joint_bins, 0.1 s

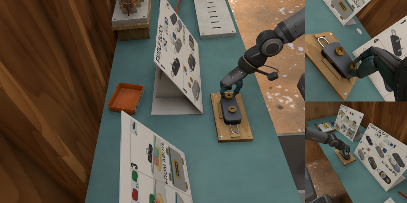R joints 7 8 10 121 11 16 -18, 493 48 66, -1 -1 -100, 98 18 -1, 12, tips 14 22 104, 13 55 106, 5 37 53. Torso joints 463. Base. Camera 675 615 724, 10 -65 -76, -99 -1 -12

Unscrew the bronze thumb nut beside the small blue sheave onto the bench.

148 136 144 121 139 144 91 0 128 128 128 128 128 128 128 128 128 128 128 128 128
